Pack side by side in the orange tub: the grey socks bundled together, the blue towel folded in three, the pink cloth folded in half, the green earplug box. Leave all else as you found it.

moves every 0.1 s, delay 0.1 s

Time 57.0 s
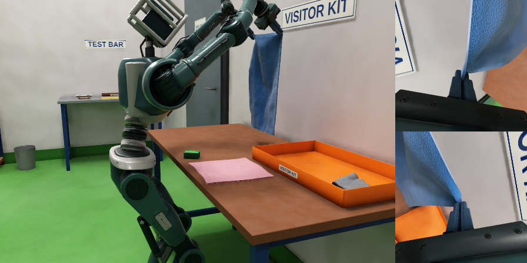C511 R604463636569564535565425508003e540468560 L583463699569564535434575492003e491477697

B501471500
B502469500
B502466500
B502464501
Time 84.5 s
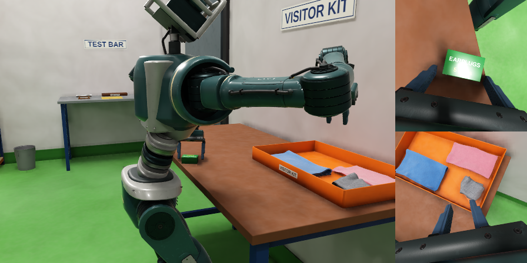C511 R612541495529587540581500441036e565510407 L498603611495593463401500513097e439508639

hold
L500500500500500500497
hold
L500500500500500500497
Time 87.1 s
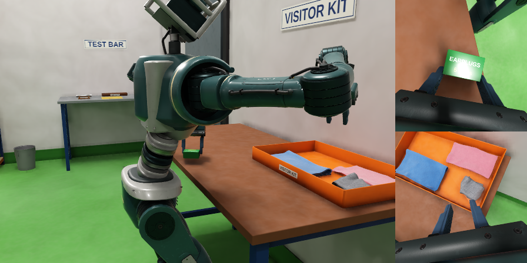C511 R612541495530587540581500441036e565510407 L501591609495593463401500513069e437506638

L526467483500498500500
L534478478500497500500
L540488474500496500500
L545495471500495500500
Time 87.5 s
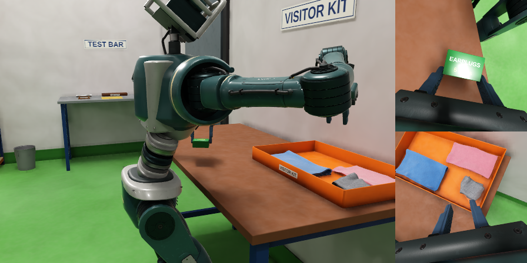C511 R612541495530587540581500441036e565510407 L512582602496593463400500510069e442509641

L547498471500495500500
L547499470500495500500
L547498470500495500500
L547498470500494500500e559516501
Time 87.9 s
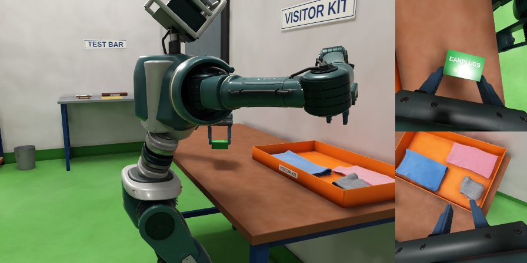C511 R612541495530587540581500441036e565510407 L534580588499593464400499502069e471522647

L548498470500494499500e558513496
L548499471500495499500e557511491
L547499470500495500500e554510488
L547499471500494500500
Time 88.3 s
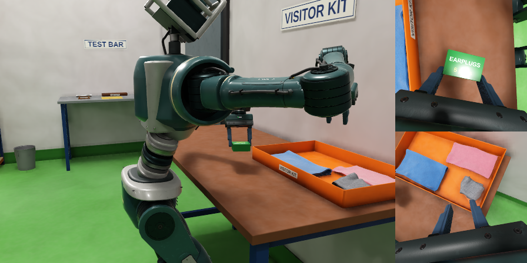C511 R612541495530587540581500441036e565510407 L552580576501593464400500495069e490526645

L547498470500494499500
L547498470500495499500
L547498471500495499500
L548499471499495499500
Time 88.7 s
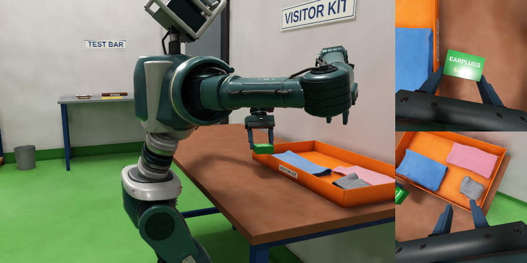C511 R612541495530587540581500441036e565510407 L571579563504593464401499487069e512529637

L548499471499494499500
L548498471500494499500
L548498471500495499500
L547499471499495499500
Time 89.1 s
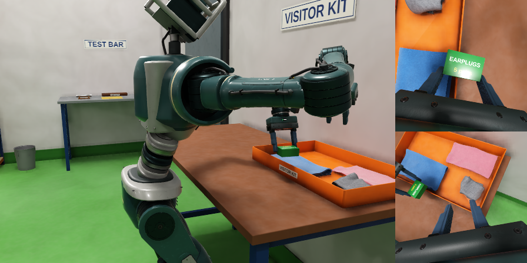C511 R612541495530587540581500441036e565510407 L591578551507593464402500479069e529530623

L547499471499495499500
L546502473500495499500
L542508475500495499500
L535519479
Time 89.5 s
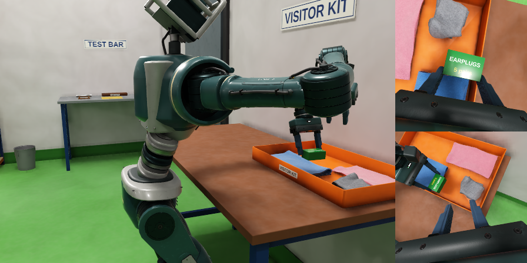C511 R612541495530587540581500441036e565510407 L610579538510593465404500472069e542529604

L527529484500498500500
L518536491
L511538496500499499500
L506534499
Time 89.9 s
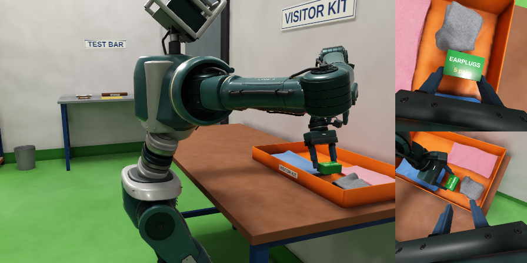C511 R612541495530587540581500441036e565510407 L620590532510593465405499470069e548532587

L502527500
L500519500
L500512501
hold
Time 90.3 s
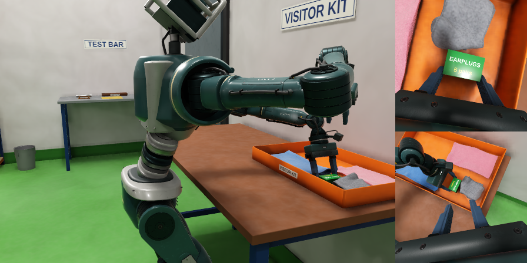C511 R612541495529587540581500441036e565510407 L621601531511593465405500469069e547537582

hold
hold
L500501500500500500514
hold
hold
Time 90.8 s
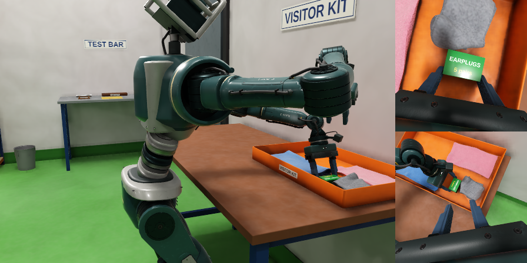C511 R612541495529587540581500441036e565510407 L621601532511593464405500469075e547538581

hold
L500496500
L500490501
L499478503500499500500
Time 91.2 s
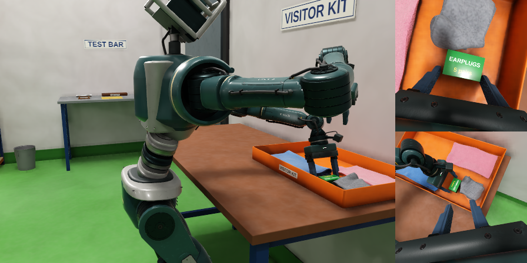C511 R612541495529587540581500441036e565510407 L621601531511593465405500470083e547538582

L497465505500498500500
L493457509500495500500
L487454511500491500500
L481455514500486500500
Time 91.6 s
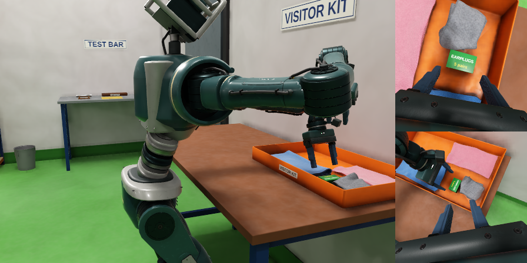C511 R612541495529587540581500441036e565510407 L619586534514593465407500464083e547532590

L476457516499482499500
L473458517499479499500
L472459517498478499500
L472460517497479499500
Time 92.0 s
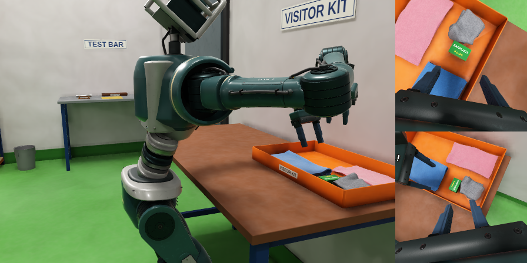C511 R612541495529587540581500441036e565510407 L609567541524592470420502441083e542524607

L474462517497480499500
L478468514497483499500
L485478510498488499500
L492488505499493500500
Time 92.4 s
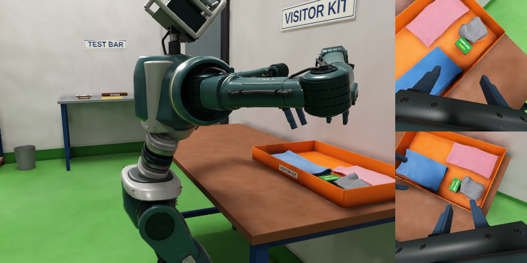C511 R612541495529587540581500441036e565510407 L599553548534590474438500421083e534517619

hold
L500499500
hold
hold
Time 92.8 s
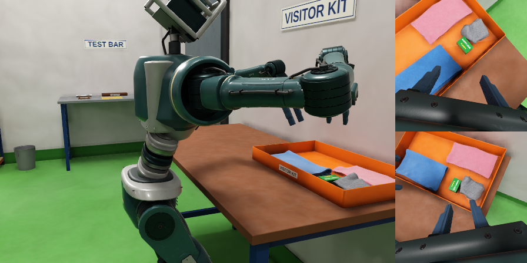C511 R612541495529587540581500441036e565510407 L598551548535590475442500419083e533515621

hold
hold
hold
hold
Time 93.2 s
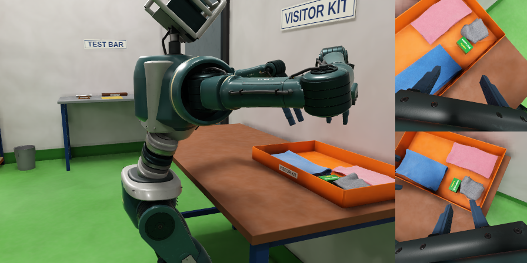C511 R612541495529587540581500441036e565510407 L598551548535590475442500419083e533515621

hold
hold
hold
hold
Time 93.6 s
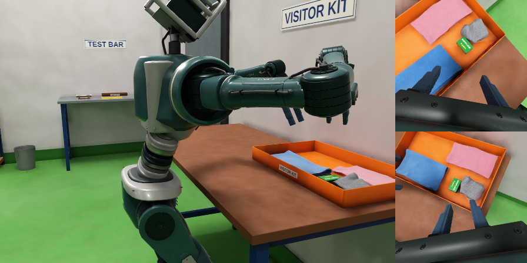C511 R612541495529587540581500441036e565510407 L598551548535590475442500419083e533515621

done
